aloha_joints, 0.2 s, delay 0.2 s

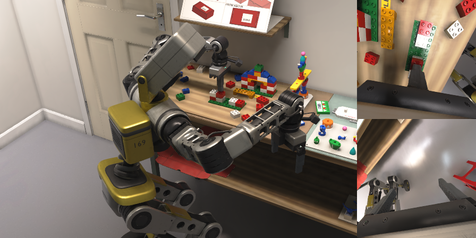R joints 25 118 -10 108 120 -98 11, 292 -447 159, 0 0 -100, 0 -100 0, 110. L joints 102 44 -86 105 -78 100 3, 422 175 78, 0 0 -100, -86 -51 0, 0. Torso joints 214. Base. Camera -455 -1324 1074, 34 76 -55, 89 -45 -8
[1.777, 0.775, -1.501, 1.833, -1.368, 1.738, 0.044, 0.00, 0.441, 2.058, -0.176, 1.888, 2.088, -1.705, 0.200, 1.00, 0.214, 0.000, 0.000, 0.000]

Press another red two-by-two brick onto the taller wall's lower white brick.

[1.755, 0.779, -1.511, 1.845, -1.389, 1.717, 0.046, 0.01, 0.439, 2.058, -0.175, 1.888, 2.088, -1.705, 0.200, 1.00, 0.214, 0.000, 0.000, 0.000]
